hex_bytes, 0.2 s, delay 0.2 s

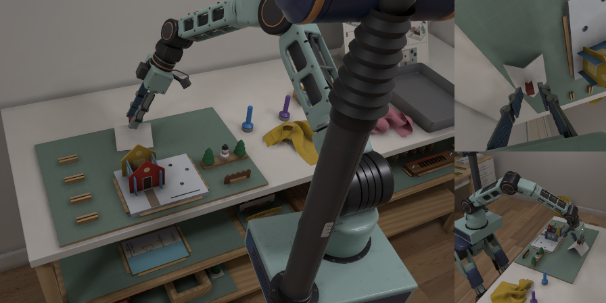R -201 794 1029, -43 90 -12, 26 0 -96, 40. Base. Camera 884, 6 66 75, 100 -8 0

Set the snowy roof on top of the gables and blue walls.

800800800800800800B5C800800800
